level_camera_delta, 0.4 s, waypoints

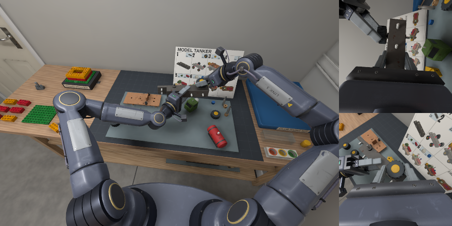R 154 450 538, -51 71 48, 68 0 73, 52. L 87 505 522, 64 0 77, 0 100 0, 46. Base. Camera 1501, 0 79 61, 100 0 0

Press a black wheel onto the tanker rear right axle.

R500505500500500500490 L500499500500500500490 B500500500
